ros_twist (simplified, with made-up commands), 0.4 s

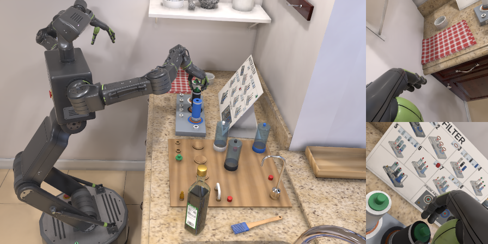R 626 -93 162, 3 -3 -100, 93 -36 4, 37, tips 15 21 124, 23 73 125, 6 73 125, -10 40 64, -21 39 59. L 260 404 250, 0 -1 -100, -100 0 0, 96, tips 15 12 123, 21 -106 124, 4 -106 125, -13 -107 122, -28 -104 102. Base. Camera -108 -1470 1022, 36 74 -57, 92 -39 7

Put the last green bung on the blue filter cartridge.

right_twist: {linear: {x: 0.001, y: 0.000, z: 0.032}, angular: {x: 0.00, y: 0.00, z: 0.00}}
right_gripper: {position: 0.037}
right_thumb: {thumb_x: 0.000, thumb_y: 0.000, thumb_z: 0.000}
right_index: {index_x: 0.000, index_y: 0.000, index_z: 0.000}
right_middle: {middle_x: 0.000, middle_y: 0.000, middle_z: 0.000}
right_ring: {ring_x: 0.000, ring_y: 0.000, ring_z: 0.005}
right_little: {little_x: 0.000, little_y: 0.000, little_z: 0.000}
left_twist: {linear: {x: 0.000, y: 0.000, z: 0.000}, angular: {x: 0.00, y: 0.00, z: 0.00}}
left_gripper: {position: 0.096}
left_thumb: {thumb_x: 0.000, thumb_y: 0.000, thumb_z: 0.000}
left_index: {index_x: 0.000, index_y: 0.000, index_z: 0.000}
left_middle: {middle_x: 0.000, middle_y: 0.000, middle_z: 0.000}
left_ring: {ring_x: 0.000, ring_y: 0.000, ring_z: 0.000}
left_little: {little_x: 0.000, little_y: 0.000, little_z: 0.000}
cmd_vel: {linear: {x: 0.000, y: 0.000}, angular: {z: 0.000}}
